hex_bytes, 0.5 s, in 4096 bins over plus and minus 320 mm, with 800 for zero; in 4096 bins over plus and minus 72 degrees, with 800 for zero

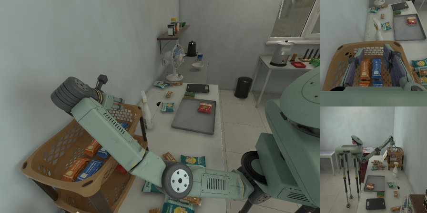R -216 324 523, 9 62 78, 95 17 -25, 51. Base. Camera 1627, -4 56 83, 100 7 0

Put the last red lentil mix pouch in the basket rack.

9D7896A0A8A67E3696147800800800
